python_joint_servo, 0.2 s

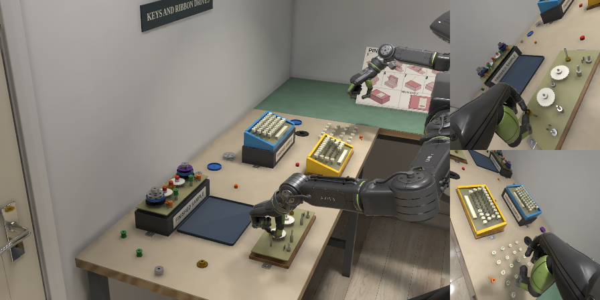R joints 88 97 -87 84 117 -65 -50, 385 -558 995, 1 0 -100, 86 50 0, 10, tips 17 29 106, 17 65 108, 6 43 74, -10 40 66, -21 39 59. L joints 68 83 -85 102 94 -38 -15, 451 391 887, 0 -1 -100, -88 48 0, 2, tips 16 -33 107, 19 -55 109, 6 -44 65, -10 -42 57, -22 -41 52. Torso joints 424. Base. Camera 87 1541 1687, 36 -84 -41, -92 -40 0
right.servo_j([1.540, 1.699, -1.518, 1.466, 2.050, -1.135, -0.866])
right.gripper.move(0.010)
right.move_thumb(0.017, 0.029, 0.106)
right.move_index(0.017, 0.065, 0.108)
right.move_middle(0.006, 0.043, 0.074)
right.move_ring(-0.010, 0.040, 0.066)
right.move_little(-0.021, 0.039, 0.059)
left.servo_j([1.187, 1.454, -1.477, 1.781, 1.640, -0.665, -0.264])
left.gripper.move(0.002)
left.move_thumb(0.016, -0.033, 0.107)
left.move_index(0.019, -0.055, 0.109)
left.move_middle(0.006, -0.044, 0.065)
left.move_ring(-0.010, -0.042, 0.057)
left.move_little(-0.022, -0.041, 0.052)
torso.move(0.424)
base.move(0.000, 0.000, 0.000)

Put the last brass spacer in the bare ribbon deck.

right.move_index(0.017, 0.065, 0.107)
right.move_middle(0.006, 0.044, 0.074)
left.servo_j([1.186, 1.456, -1.477, 1.784, 1.639, -0.663, -0.263])
left.gripper.move(0.001)
left.move_thumb(0.016, -0.035, 0.105)
left.move_index(0.020, -0.048, 0.106)
left.move_middle(0.006, -0.045, 0.065)
